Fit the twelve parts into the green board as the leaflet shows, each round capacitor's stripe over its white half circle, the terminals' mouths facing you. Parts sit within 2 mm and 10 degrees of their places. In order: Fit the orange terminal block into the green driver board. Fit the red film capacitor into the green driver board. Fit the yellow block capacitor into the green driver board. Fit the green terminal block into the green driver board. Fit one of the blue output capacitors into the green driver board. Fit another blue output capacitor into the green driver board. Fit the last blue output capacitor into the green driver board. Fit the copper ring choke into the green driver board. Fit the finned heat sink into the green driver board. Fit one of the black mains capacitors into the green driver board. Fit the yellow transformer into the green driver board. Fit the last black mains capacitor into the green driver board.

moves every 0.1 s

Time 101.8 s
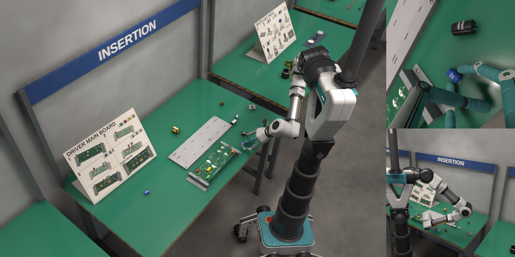C546 R569874587446577535564564458046t500553654i515509701m485509700e641782636

Ri495497501m505497501
Ri493496499m507496499
Ri492496498m508496498
Ri491497498m508497498
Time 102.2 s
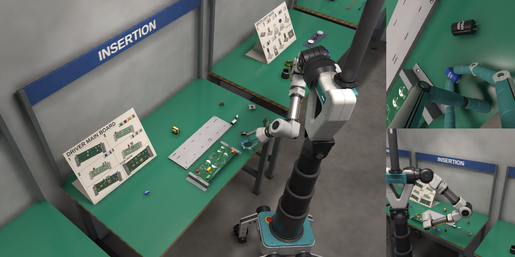C546 R569874587446577535564564458040t500553654i512505701m488505701e641782636

Ri492499498
Rm507499498
Ri493500498m508499498
hold
hold
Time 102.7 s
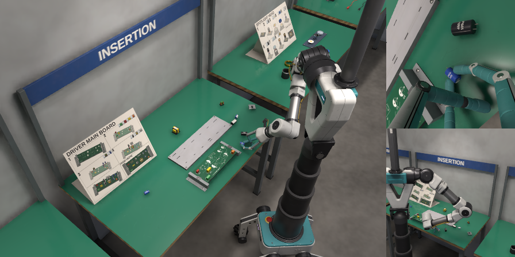C546 R569874587446577535564564458040t500553654i512505701m488505701e641782636

R500490499
R499480499499500500500
R496464499495501498500
R491453498490502496500
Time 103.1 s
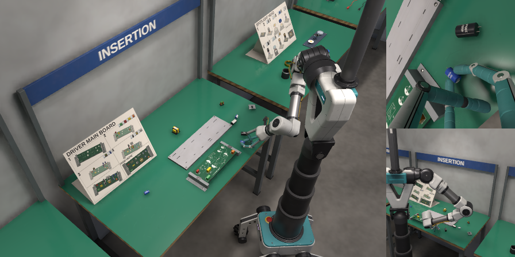C546 R568870587447577534564563457040t500553654i512505701m488505701e641780638

R483451496482503493500
R477456495475504489500
R473467493470506487500
R472476492469507485500
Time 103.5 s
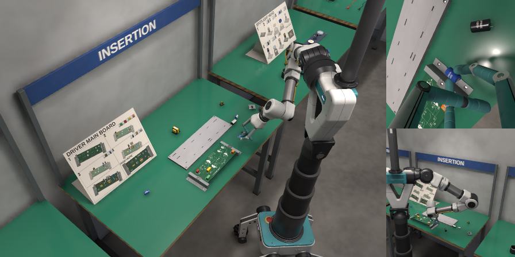C546 R563857586456588517567545441040t500553654i512505701m488505701e633764649

R473485492470508484500
R474491492471508483500
R474494493474507483500
R475496494476507483500
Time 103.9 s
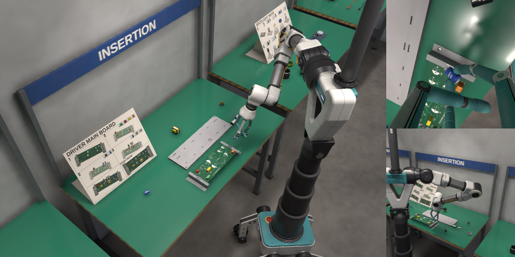C546 R555854582472596491567512426040t500553654i512505701m488505701e623747655

R477497495478507484500
R479498495480507485500
R480498496481506485500
R480499495482506484500
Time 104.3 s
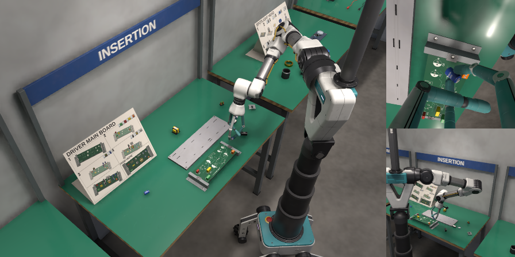C546 R549854580487595471561484422040t500553654i512505701m488505701e618744656

R479499495482506482500
R479500493481506480500
R476501492480506478500
R474503490478506475500
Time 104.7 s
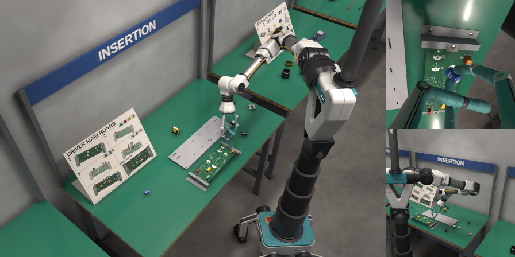C546 R543854578503588453549458424040t500553654i512505701m488505701e613751653

R472505489478505473500
R473508489479504473500
R478516489483503477500
R486525491488502483500
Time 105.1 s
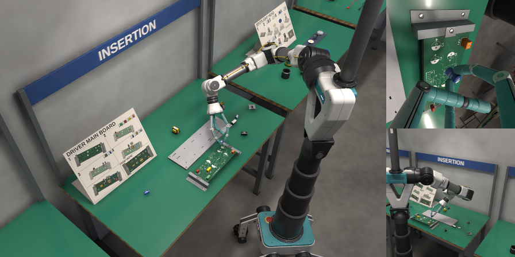C546 R535857574522571433529430435040t500553654i512505701m488505701e602768643

R493528494
R498526497
R500517499
hold
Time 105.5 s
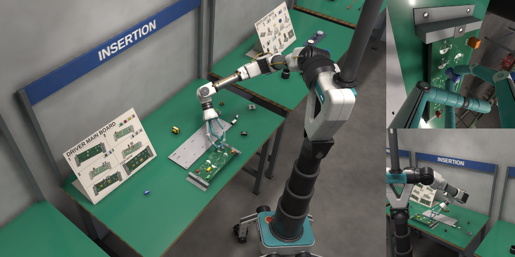C546 R533864573527565429522424439040t500553654i512505701m488505701e596776636

R502503499
hold
hold
R501499499500500500500
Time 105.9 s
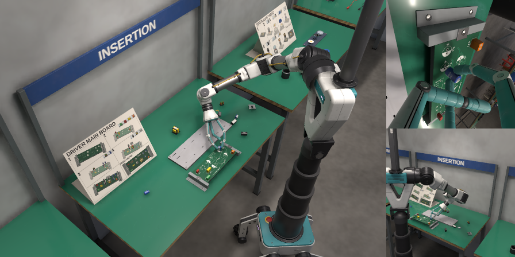C546 R534866573527565429523424439040t500553654i512505701m488505701e596777635

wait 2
R501499500499499501500
R501500501498499502500
R501501501
R502502500
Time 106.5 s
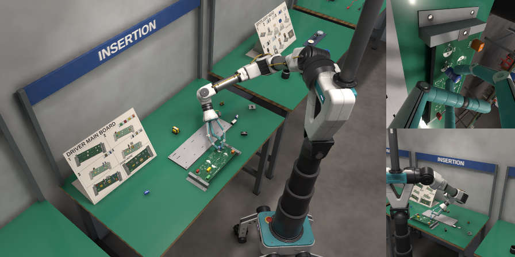C546 R534866573527564428524423440040t500553654i512505701m488505701e596777635

R502502499
R501502499
R501501499
hold
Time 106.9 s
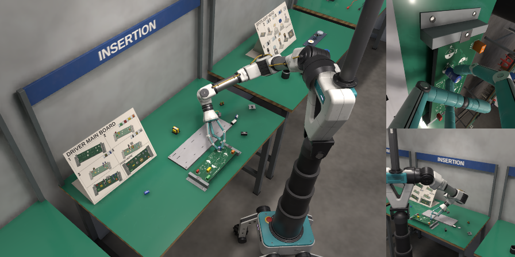C546 R534867573527564428524423441040t500553654i512505701m488505701e596777635

hold
hold
R501499499
hold
R502499499
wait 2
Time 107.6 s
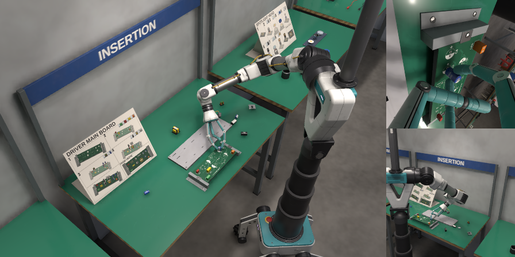C546 R534867573527564428524423441040t500553654i512505701m488505701e596778635

hold
R501500499
R501501499
R501502499
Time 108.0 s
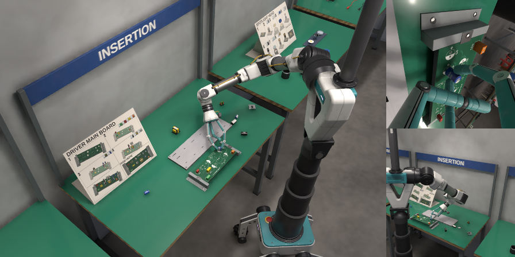C546 R534867573527564428524423441040t500553654i512505701m488505701e596778634

R501502499
hold
hold
hold
Ri505503500m495503500
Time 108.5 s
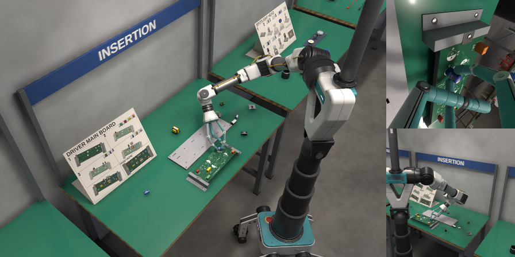C546 R534868573527564428524423441041t500553654i512506701m488506701e596778634

hold
Ri505503500
Rm497502500
Ri501501499m499501499
hold
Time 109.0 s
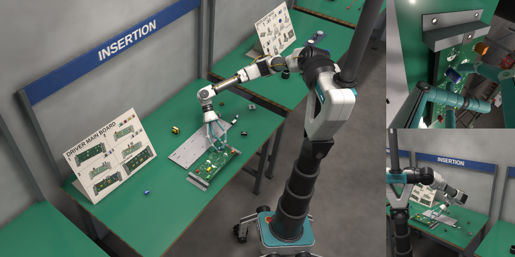C546 R534868573527564428524423441049t500553654i518509700m482509700e596778634

hold
Rm500501499
Ri500500499
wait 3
R500490502
R497481504500501500500
R487469498502505500500
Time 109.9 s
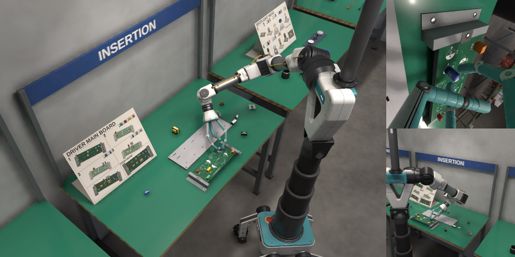C546 R534866574527564428524423441049t500553654i517509699m482510699e596777635

R476462487505510499500
R461464472508516499500
R451470460510522498500
R443479451510526498500
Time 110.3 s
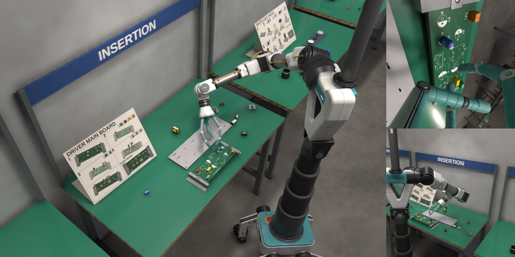C546 R523856568518569430514428432049t500553654i517509699m482510699e595774637

R440486447510529499500
R439491445509530500500
R439495445508530500500
R439496445506530500500
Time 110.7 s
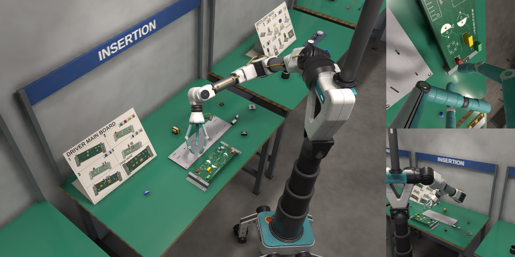C546 R502854552498576435490435424049t500553654i517509699m482510699e588778630

R438497445505531501500
R438497445504531501500
R439498445503532502500
R439500445502532503500
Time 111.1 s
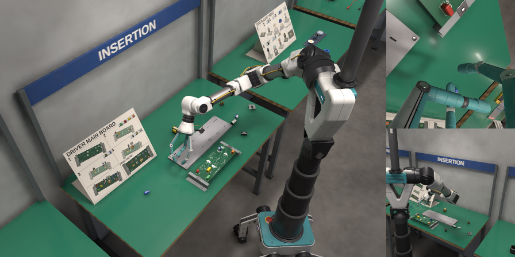C546 R483854538481579442468439427049t500553654i517509699m482510699e579786616

R439504445501532503500
R440510445500531504500
R442516447500530504500
R450525454499526504500
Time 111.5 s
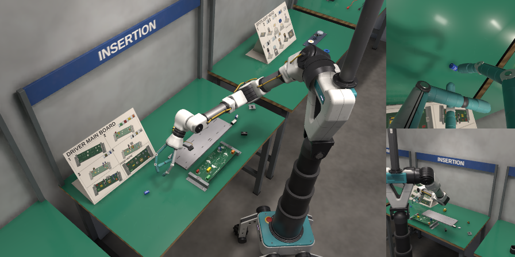C546 R459856520459579454445438443049t500553654i517509699m482510699e571793594

R460530463499521504500
R473531475
R485527486500507502500
R494518494
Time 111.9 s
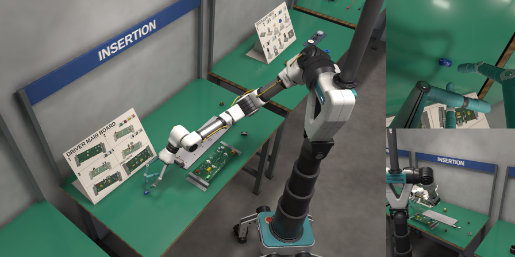C546 R447865510449577461438436454049t500553654i517509699m482510699e567796576

hold
R501503499
hold
hold
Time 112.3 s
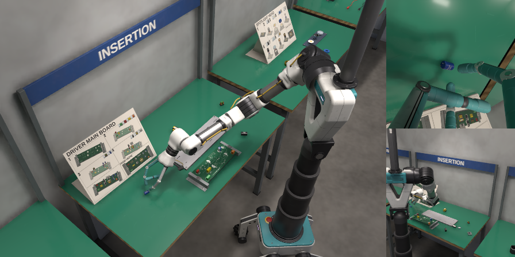C546 R447868510448577462438436455049t500553654i517509699m482510699e567796574

hold
R498505498
R496511496
R492517494
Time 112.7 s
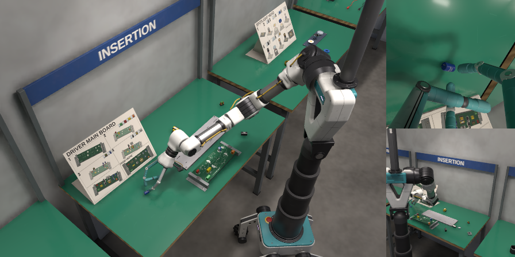C546 R446870510448577462438436455049t500553654i517509699m482510699e566796573

R491520493501501501500
R492519493
R495516494
R497509496
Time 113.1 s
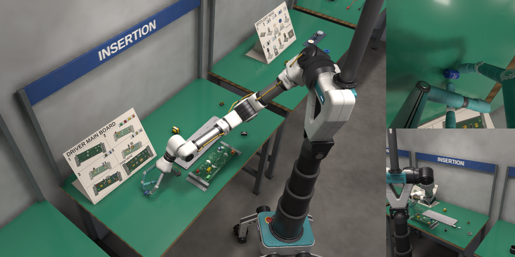C546 R443876508448576462438436455049t500553654i517509699m482510699e564794567

hold
hold
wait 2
Ri496498501m504498501
hold
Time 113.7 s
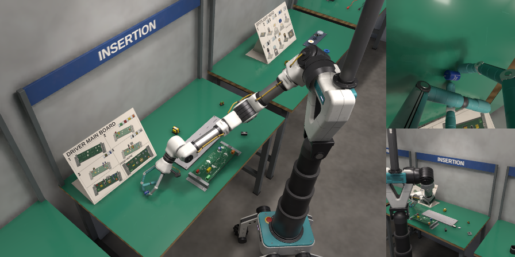C546 R442877508447576463438436455048t500553654i517509700m483510700e563794565

Ri495498501m504498501
Ri494497500m506497500
Ri494497500m506496500
Ri493496499m507496499
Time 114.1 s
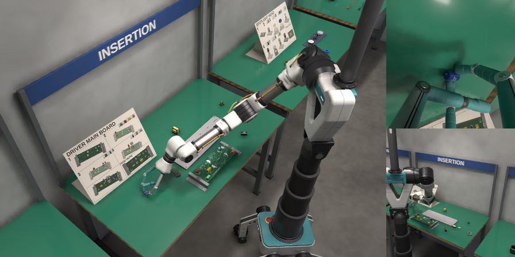C546 R442877507447576463438435455042t500553654i512507701m487507701e563794565

Ri491496498m508496498
Ri489496497
hold
Ri488497496
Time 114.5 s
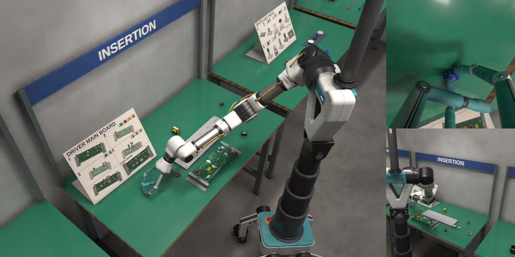C546 R442877507447576463438435455041t500553654i511506701m487506702e563794565

Ri488498496
hold
hold
R501491500
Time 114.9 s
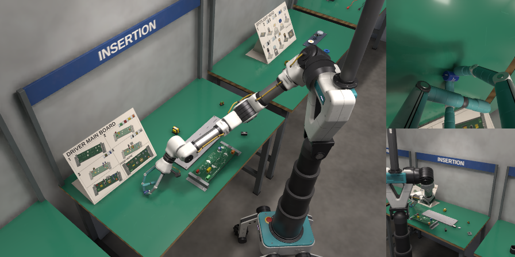C546 R442877507447576463438435455041t500553654i510506701m486506702e563794565

R502481500501499499500
R508466504502496499500
R517454510504492498500
R533452522507485497500e506495559
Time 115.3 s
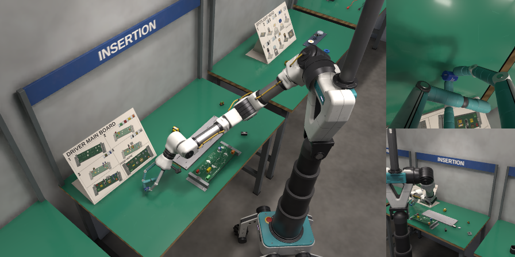C546 R444869509449578463439437452040t500553654i509506701m485505702e564794571

R546455531510479496500
R557464538512473495500
R563472541512469494500
R566479542512467494500
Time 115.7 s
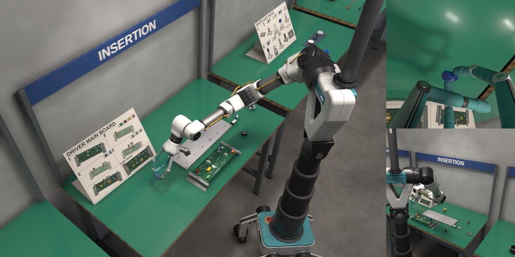C546 R460857519462584461451446431040t500553654i509506701m485505702e568791593

R567485543511466493500
R568491544509465493500
R568494544508465493500
R567497544506464493500
